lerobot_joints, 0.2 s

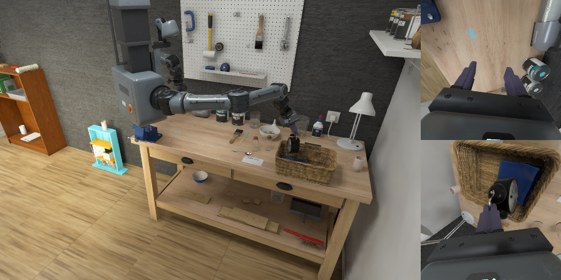R joints 102 56 -105 65 -67 -15 47, 644 -583 1132, 39 -34 -86, -65 56 -52, 3. L joints 126 50 -117 133 -74 6 90, 404 231 1144, 20 0 -98, 97 17 19, 62. Torso joints 509. Base. Camera -526 -1299 1812, 53 69 -50, 79 -61 0
{"right_j1.pos": 102.1, "right_j2.pos": 56.5, "right_j3.pos": -105.3, "right_j4.pos": 64.8, "right_j5.pos": -67.3, "right_j6.pos": -15.0, "right_j7.pos": 47.0, "right_grip.pos": 3, "left_j1.pos": 126.3, "left_j2.pos": 50.2, "left_j3.pos": -117.5, "left_j4.pos": 133.1, "left_j5.pos": -73.8, "left_j6.pos": 6.2, "left_j7.pos": 89.8, "left_grip.pos": 66, "t1.pos": 508.9, "forward.pos": 0.0, "left.pos": 0.0, "turn_left.pos": 0.0}

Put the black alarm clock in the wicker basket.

{"right_j1.pos": 97.9, "right_j2.pos": 54.0, "right_j3.pos": -105.1, "right_j4.pos": 59.2, "right_j5.pos": -65.7, "right_j6.pos": -11.5, "right_j7.pos": 45.2, "right_grip.pos": 0, "left_j1.pos": 126.3, "left_j2.pos": 50.2, "left_j3.pos": -117.5, "left_j4.pos": 133.1, "left_j5.pos": -73.7, "left_j6.pos": 6.2, "left_j7.pos": 89.8, "left_grip.pos": 66, "t1.pos": 509.1, "forward.pos": -0.1, "left.pos": 0.2, "turn_left.pos": 0.0}
